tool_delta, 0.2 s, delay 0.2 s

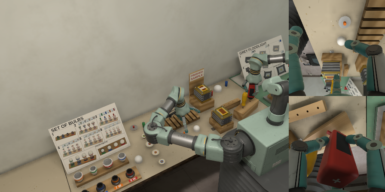R 573 1185 1399, 0 100 0, 94 0 -33, 41, tips 0 -26 146, 27 14 146, -26 14 146. L 115 1184 1181, 19 98 9, -82 11 56, 121, tips 0 27 146, 71 -41 147, -83 -48 140. Base. Camera 1344, -7 63 77, 99 12 0

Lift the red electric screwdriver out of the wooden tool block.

R501500498500500500484t500517492i475488488m525487487 L500500500500500500499t500500500i500500500m500500500 B500500500
